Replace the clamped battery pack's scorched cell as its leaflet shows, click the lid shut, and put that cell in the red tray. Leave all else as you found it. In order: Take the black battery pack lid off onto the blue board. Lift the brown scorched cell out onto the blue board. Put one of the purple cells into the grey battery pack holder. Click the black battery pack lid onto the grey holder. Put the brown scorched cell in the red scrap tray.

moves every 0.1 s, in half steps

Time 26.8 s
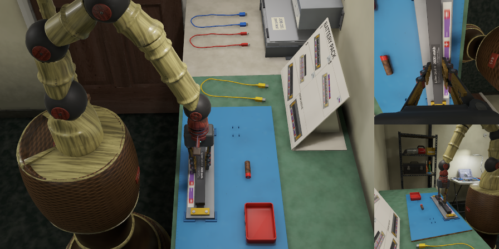C547 R488813496500600500400500504029e436653502

R499506499
R499500499
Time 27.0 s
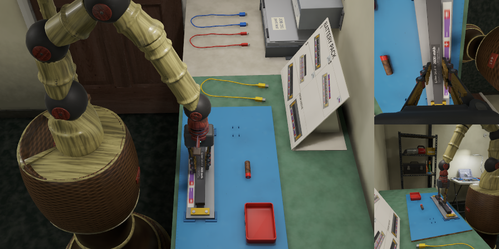C547 R488813496500600500400500504029e436653502

R499494499
hold
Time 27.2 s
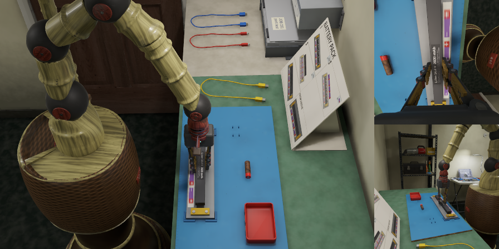C547 R488813496500600500400500504029e435653502

hold
R496496499
hold
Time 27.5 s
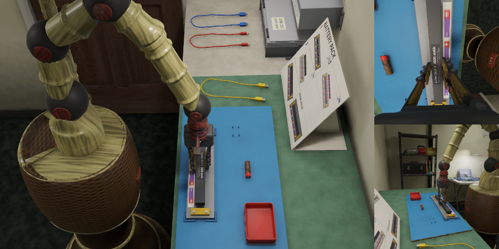C547 R488813496500600500400500504029e435653502

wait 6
R497496500500500500513
hold
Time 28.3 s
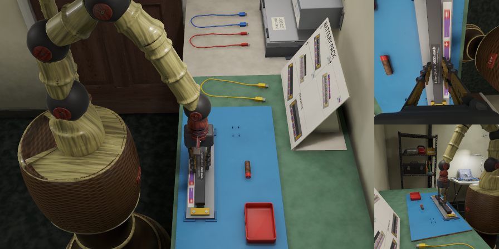C547 R488813496500600500400500504029e435653502

hold
hold
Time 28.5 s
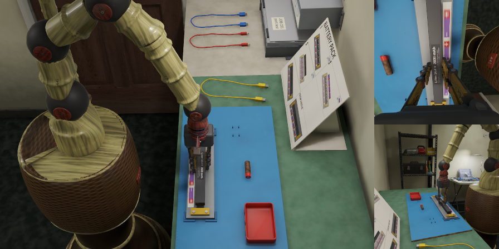C547 R488813496500600500400500504030e435653502

R499498499
hold
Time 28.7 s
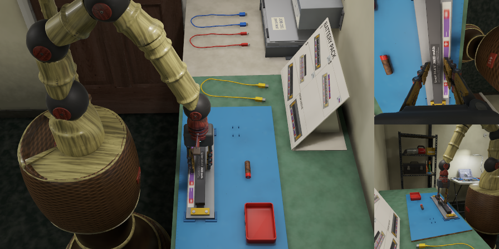C547 R487813496500600500400500504041e435653502

hold
hold
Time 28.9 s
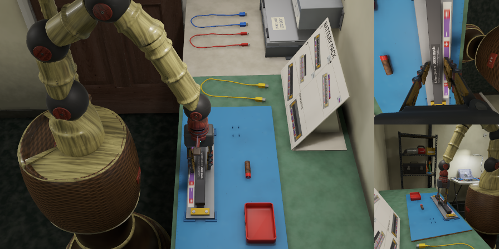C547 R488813496500600500400500504042e435653502

R497494497
R497478497
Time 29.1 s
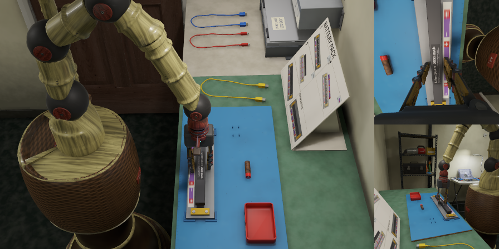C547 R487813496500600500400500504042e435653502

R499462499501500499490
R507460499
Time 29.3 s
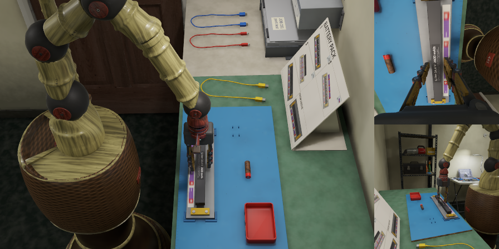C547 R488809496500600500400500504042e432650502

R520468497500500500500
R542482497
